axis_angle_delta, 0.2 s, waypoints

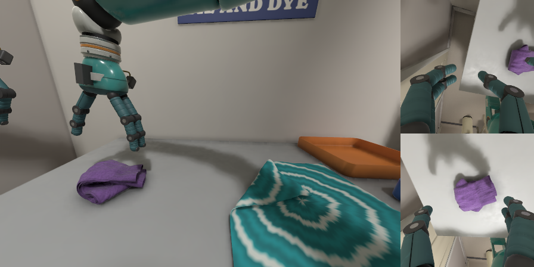R 446 237 116, -2 14 -99, -8 -99 -14, 126, tips 0 -75 145, 12 74 146, -12 74 146. L 402 447 161, -1 0 -100, 19 -98 -1, 40, tips 0 29 146, 12 -28 146, -12 -28 147. Base. Head 6 17. Camera 195 9 204, 95 10 -29, 10 -99 0

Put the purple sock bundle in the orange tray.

right position: -0.1 0.0 -0.6; rotation: -0.99 -0.10 0.00 1.0; gripper: 12.6; thumb: 0.0 -0.1 0.0; index: 0.0 0.0 0.0; middle: 0.0 0.0 0.0
left position: 0.0 0.0 0.0; gripper: 4.0; thumb: 0.0 0.0 0.0; index: 0.0 0.0 0.0; middle: 0.0 0.0 0.0
base: 0.0 0.0 0.0
